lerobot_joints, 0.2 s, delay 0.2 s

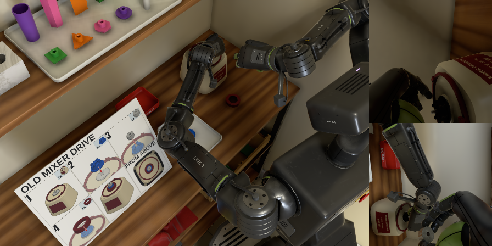R joints 122 23 -80 125 75 -100 43, 393 -51 354, 44 -47 -76, 74 67 1, 17, tips 15 30 124, 24 62 125, 6 62 125, -10 43 56, -22 42 51. L joints 73 7 -67 67 62 -44 -57, 657 -101 153, 73 -7 -67, 9 100 -1, 31, tips 15 -15 124, 15 -78 125, 6 -44 74, -10 -40 66, -21 -39 60. Torso joints 435. Base. Camera -97 528 1144, 45 -32 -84, -56 -83 1
{"right_j1.pos": 122.5, "right_j2.pos": 22.8, "right_j3.pos": -80.1, "right_j4.pos": 124.6, "right_j5.pos": 74.6, "right_j6.pos": -100.5, "right_j7.pos": 43.2, "right_grip.pos": 18, "right_thumb_x.pos": 14.9, "right_thumb_y.pos": 29.9, "right_thumb_z.pos": 124.1, "right_index_x.pos": 24.0, "right_index_y.pos": 61.9, "right_index_z.pos": 125.2, "right_middle_x.pos": 6.0, "right_middle_y.pos": 61.6, "right_middle_z.pos": 125.4, "right_ring_x.pos": -10.2, "right_ring_y.pos": 43.1, "right_ring_z.pos": 55.7, "right_little_x.pos": -22.2, "right_little_y.pos": 41.8, "right_little_z.pos": 51.2, "left_j1.pos": 72.8, "left_j2.pos": 6.8, "left_j3.pos": -67.1, "left_j4.pos": 66.6, "left_j5.pos": 61.8, "left_j6.pos": -43.7, "left_j7.pos": -56.6, "left_grip.pos": 32, "left_thumb_x.pos": 15.1, "left_thumb_y.pos": -15.1, "left_thumb_z.pos": 124.4, "left_index_x.pos": 15.1, "left_index_y.pos": -78.5, "left_index_z.pos": 125.5, "left_middle_x.pos": 6.2, "left_middle_y.pos": -43.7, "left_middle_z.pos": 74.2, "left_ring_x.pos": -9.6, "left_ring_y.pos": -40.4, "left_ring_z.pos": 66.3, "left_little_x.pos": -21.3, "left_little_y.pos": -39.0, "left_little_z.pos": 59.6, "t1.pos": 435.4, "forward.pos": 0.0, "left.pos": 0.0, "turn_left.pos": 0.0}

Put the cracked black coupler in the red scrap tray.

{"right_j1.pos": 122.5, "right_j2.pos": 22.8, "right_j3.pos": -80.1, "right_j4.pos": 124.6, "right_j5.pos": 74.6, "right_j6.pos": -100.5, "right_j7.pos": 43.2, "right_grip.pos": 2, "right_thumb_x.pos": 15.9, "right_thumb_y.pos": 39.9, "right_thumb_z.pos": 121.1, "right_index_x.pos": 22.7, "right_index_y.pos": 55.0, "right_index_z.pos": 123.2, "right_middle_x.pos": 5.9, "right_middle_y.pos": 57.5, "right_middle_z.pos": 124.0, "right_ring_x.pos": -10.4, "right_ring_y.pos": 43.2, "right_ring_z.pos": 55.4, "right_little_x.pos": -21.4, "right_little_y.pos": 41.3, "right_little_z.pos": 50.8, "left_j1.pos": 72.1, "left_j2.pos": 6.8, "left_j3.pos": -67.2, "left_j4.pos": 66.5, "left_j5.pos": 61.5, "left_j6.pos": -43.0, "left_j7.pos": -56.8, "left_grip.pos": 32, "left_thumb_x.pos": 15.3, "left_thumb_y.pos": -15.7, "left_thumb_z.pos": 124.3, "left_index_x.pos": 15.1, "left_index_y.pos": -78.6, "left_index_z.pos": 125.5, "left_middle_x.pos": 6.5, "left_middle_y.pos": -43.7, "left_middle_z.pos": 74.5, "left_ring_x.pos": -9.7, "left_ring_y.pos": -40.7, "left_ring_z.pos": 66.4, "left_little_x.pos": -21.1, "left_little_y.pos": -39.0, "left_little_z.pos": 59.7, "t1.pos": 435.5, "forward.pos": 0.0, "left.pos": 0.0, "turn_left.pos": 0.0}
